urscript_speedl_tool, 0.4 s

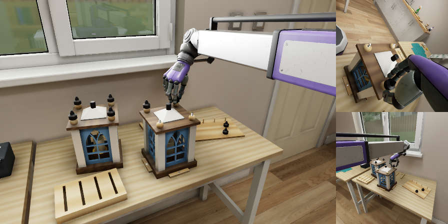R 36 321 765, -7 100 6, -57 1 -82, 30, tips 15 25 122, 24 70 123, 6 70 123, -8 31 79, -18 32 70. Base. Camera 550, 0 44 90, 100 -1 0

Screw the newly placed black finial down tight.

speedl(in_tool([0.001, 0.001, -0.001, -0.01, 0.00, -0.18]), a=5)
rq_move(173)
set_thumb([0.000, 0.000, 0.000])
set_index([0.000, 0.000, 0.000])
set_middle([0.000, 0.000, 0.000])
set_ring([0.000, 0.000, 0.000])
set_little([0.000, 0.000, 0.000])
set_base([0.000, 0.000, 0.000])
